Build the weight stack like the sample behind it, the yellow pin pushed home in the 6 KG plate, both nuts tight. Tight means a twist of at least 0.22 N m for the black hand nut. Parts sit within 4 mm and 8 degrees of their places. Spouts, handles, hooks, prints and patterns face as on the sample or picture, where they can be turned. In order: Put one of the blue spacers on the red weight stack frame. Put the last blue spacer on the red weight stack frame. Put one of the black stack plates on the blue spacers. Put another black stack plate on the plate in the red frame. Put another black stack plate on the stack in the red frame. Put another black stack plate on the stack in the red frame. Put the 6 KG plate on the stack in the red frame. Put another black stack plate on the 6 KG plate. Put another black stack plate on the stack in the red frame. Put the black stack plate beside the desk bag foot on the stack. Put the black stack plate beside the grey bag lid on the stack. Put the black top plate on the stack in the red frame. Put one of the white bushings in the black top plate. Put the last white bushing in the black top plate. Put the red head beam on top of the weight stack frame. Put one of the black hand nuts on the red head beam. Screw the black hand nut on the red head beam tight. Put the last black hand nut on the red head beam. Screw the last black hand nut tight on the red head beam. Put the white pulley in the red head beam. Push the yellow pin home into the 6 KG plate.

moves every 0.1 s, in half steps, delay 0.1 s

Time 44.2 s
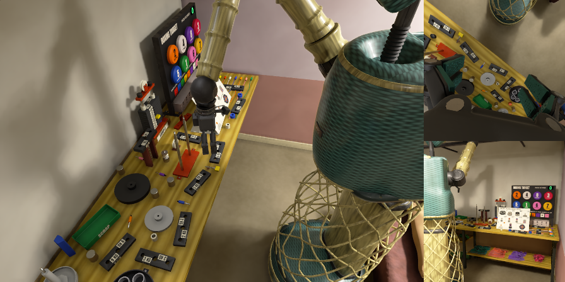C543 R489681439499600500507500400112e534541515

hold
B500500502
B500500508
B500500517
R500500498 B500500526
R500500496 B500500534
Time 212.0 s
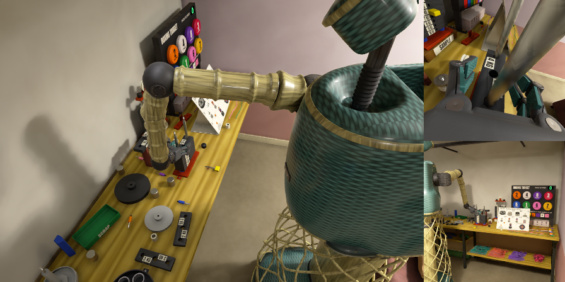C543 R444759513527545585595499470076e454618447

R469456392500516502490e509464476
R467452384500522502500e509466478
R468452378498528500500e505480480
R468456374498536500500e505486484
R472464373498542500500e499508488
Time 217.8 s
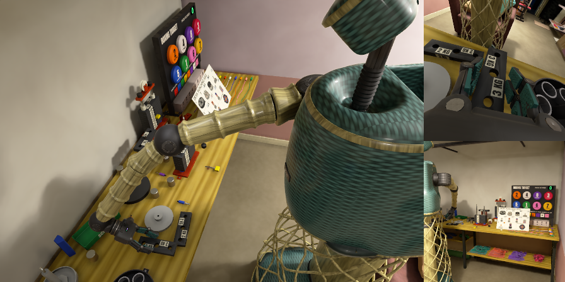C543 R420777392583553485483500401055e455665431

R525420607500466496500
R525422607500466498500
R527420607500468498500
R527420607500468496500
R527418605500468496500
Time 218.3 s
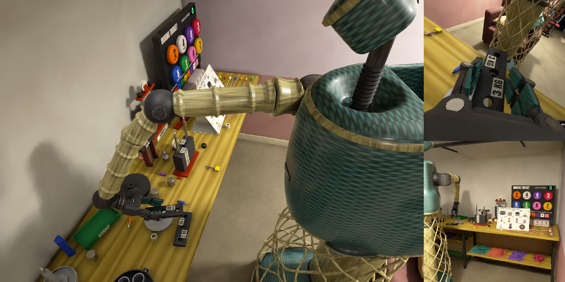C543 R428757420584553511513500401055e452635440

R527418603500468498500e512402533
R527416601500468498500
R527414601500468496500
R527412601502466496500
R525414601502466498500
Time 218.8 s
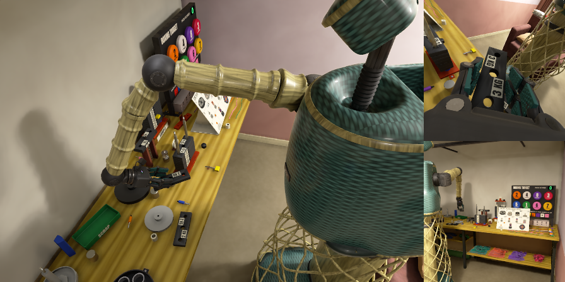C543 R436737448577553536542500409055e457608447

R525416601502466498500
R523420605502464498500e537414528
R519424609502462498500
R515430613500460496500
R511436615502458496500
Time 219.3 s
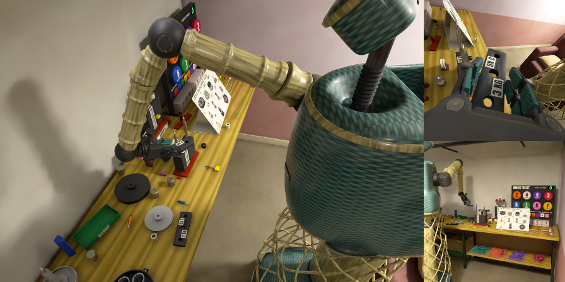C543 R443718477560553560570501429055e466584453

R506446618502456498500e537440524
R502460616502456498500e531452525
R499484604502460498500e519474519
R498504580502468498500e505496512
R498518546502480498500
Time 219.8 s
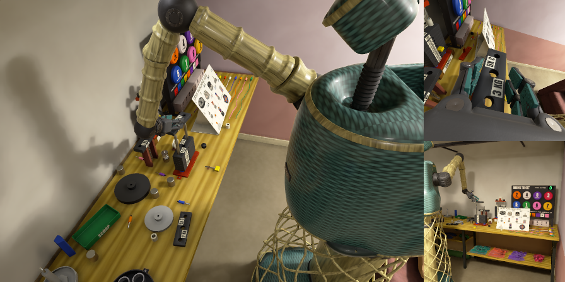C543 R445709507533552579592500462055e475569459

R497520518
R500510504504498500500
R500498500
hold
hold
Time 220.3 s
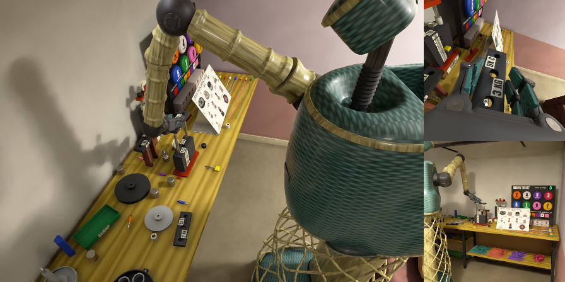C543 R444713514526552582595500470055e473572460

hold
hold
R500494496
hold
R500492496
hold
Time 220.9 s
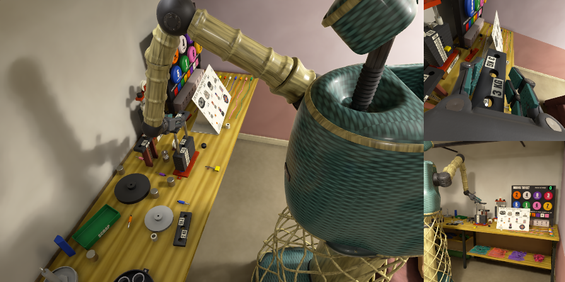C543 R444713514526552582595500470055e473572460

hold
R502496496504500498500
R502500496506498498500
R500506494510498496500
R500516494510498496500
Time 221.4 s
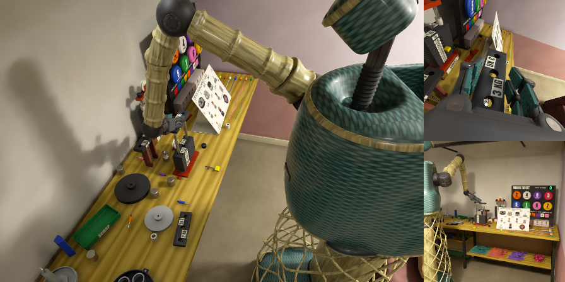C543 R444714514525551582596500471055e473573459

R500528496
R500534498e482534503
R502534498e482534507
R502536498e480536499
R502540498e480540495
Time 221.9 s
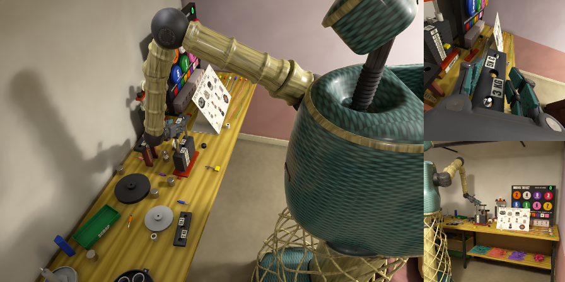C543 R444722514525547584596500471055e467581457

R500546496e478546491
R502548498
R502550498
R502550498
R500550496
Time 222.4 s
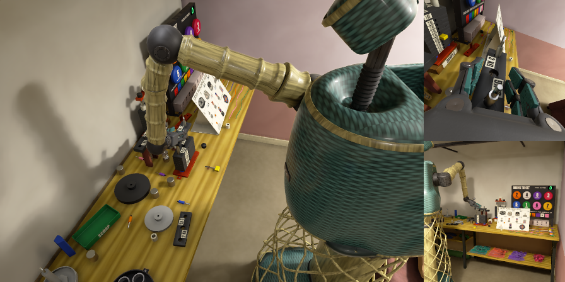C543 R444736514526547584596500471055e462594456

R500550496e482552503
R502548496e484552503
R502548498
R502538498
R500524496
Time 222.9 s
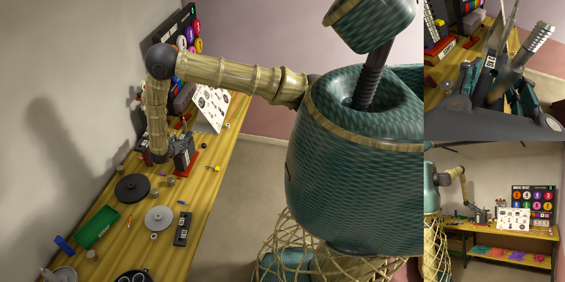C543 R444751514526547584596499471055e457607456

R500510496
hold
R502496498
hold
hold
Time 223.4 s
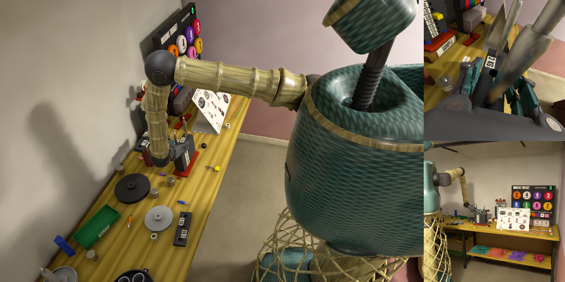C543 R444755513525547584596500471055e456611455

R502500500500500498520
hold
hold
hold
R496496490500502500500
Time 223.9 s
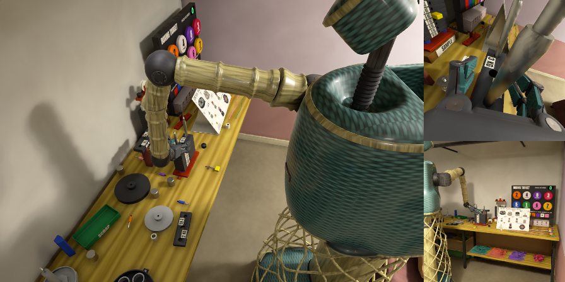C543 R444755514526547584596499471076e456612455

R493490476
R486482449496508502500
R478472417490518504500e510466508
R475466401482534509500e514458535
R477466403473552513500e519456563
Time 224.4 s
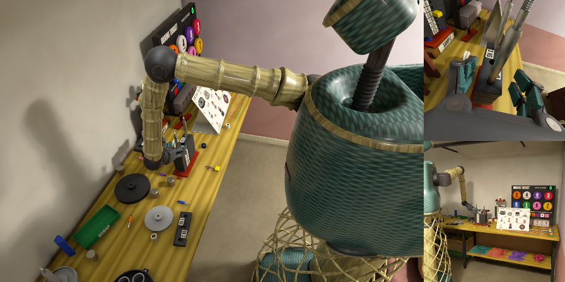C543 R440751500532552579593500462076e457608455

R484472415471562517500e520464583
R489480427473566521500
R495492436475568523500
R499498438479570525500
R505508440485570525500e523490573
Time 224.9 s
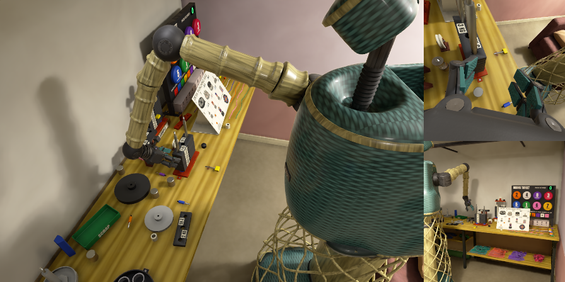C543 R437745479554575538557500418076e462599473

R509518438489570523500e519496563
R513530433493572520500e514504551
R515540429495574516500
R522550425498576510500
R526554423500576504500
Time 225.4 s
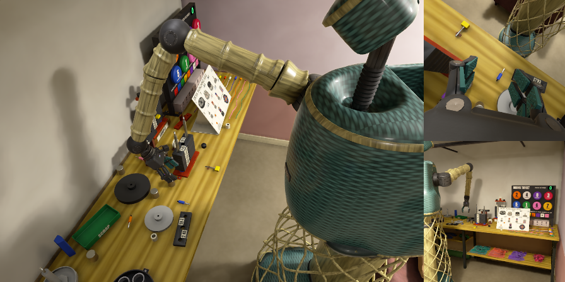C543 R439753461551586497496499400076e466599486

R526556421498576496500
R526556423494574490500
R523550427491572488500
R523542431485572483500e512572577
R521534435479572483500
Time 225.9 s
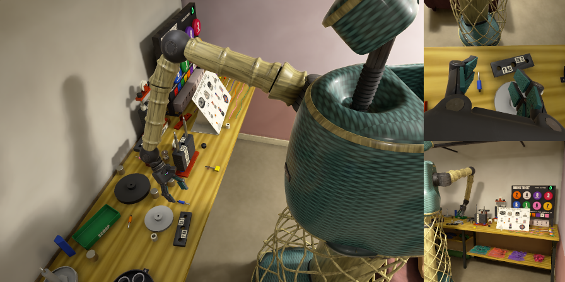C543 R445766441543582462434499425076e464611493

R517528441475570483500
R513522443471568485500
R511518444467568488500
R510518452466564492500
R508520464468556494500e575618602
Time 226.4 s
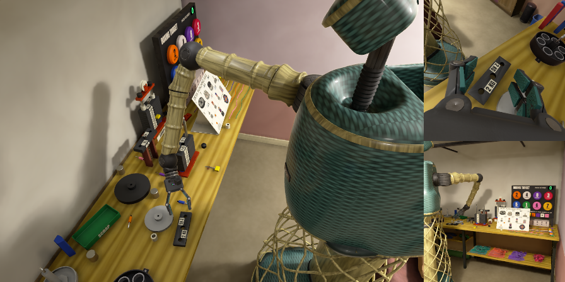C543 R449773424517562423403499477076e474634519

R506520468472550499500e570608579
R501526476478538501500
R505532486486524499500
R502520496492512502500
hold
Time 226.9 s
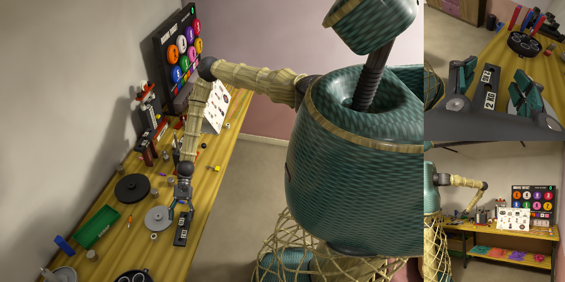C543 R449779418491546412401499510076e490660537

hold
hold
hold
hold
R500502500
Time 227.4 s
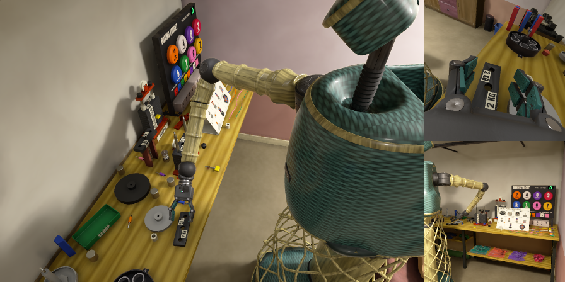C543 R450780418489545411401499512076e492663538

R502502500
hold
hold
hold
R500514500500502498500
R500528500
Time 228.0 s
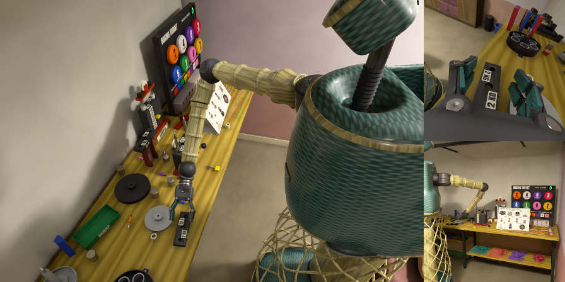C543 R450780418489545411401499512076e492663539

R500540500
R500544500502500500500
R500536498
R500524498
R500512500
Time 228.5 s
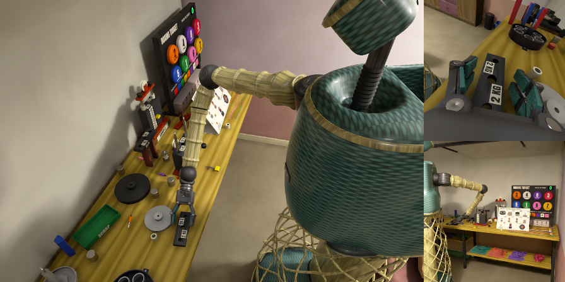C543 R450790418489545412401500512076e491670536

hold
hold
R502500500500500500460
R502500500500500500460
R500500498500500500460
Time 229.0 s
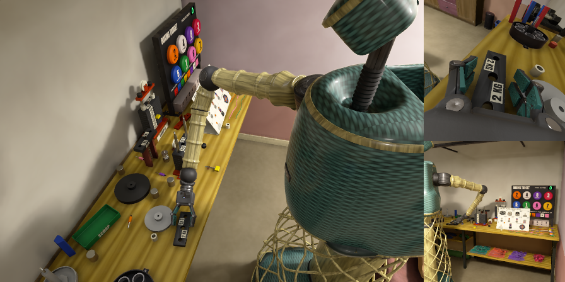C543 R450791418489545412401500512075e491671535

R500500498500500500460
R500500498500500500490
R500500498500500500490
R500500498500500500490
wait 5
R502482498500498500500
R504462498500494500500
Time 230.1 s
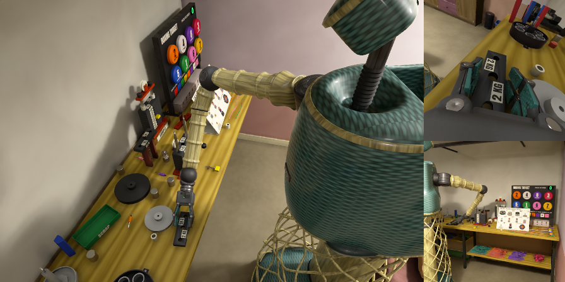C543 R450791418489546412401499512056e491671535

R508436500498480500500e478436493
R516416503498466500500
R520410505498456502500
R522414509498444502500
R525416517498434500500
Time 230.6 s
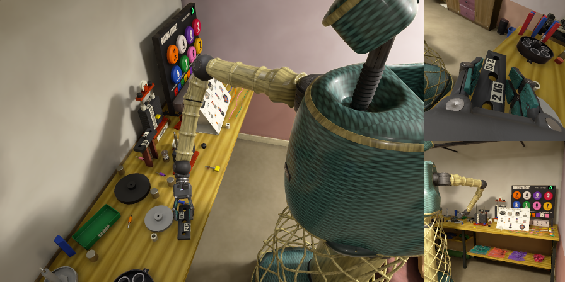C543 R453776420509546412400500490056e484652531

R523416529500428500500
R520416537500426500500
R514414547498424500500
R509412557498424500500
R501410572498424500500e479432435
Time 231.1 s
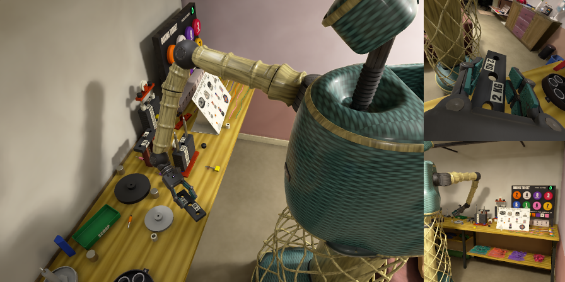C543 R459755429561546435427500431056e469626510

R492410584500424498500e487436443
R485410595500426498500
R479410605498426498500
R477414609498428498500
R475418613500428498500e509438472
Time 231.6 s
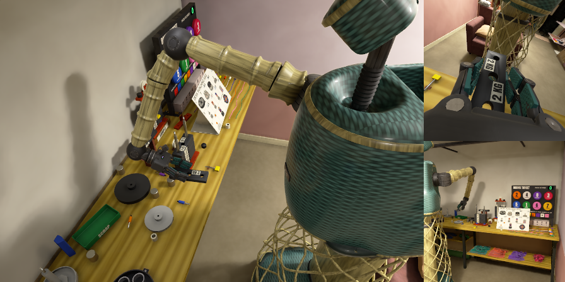C543 R457733453588547490488500401056e466608495

R474424617500428498500e513442481
R472430619500426498500e519438485
R474436619500424498500e522438491
R474442617502424498500e528436499
R477450615502426498500e534436506
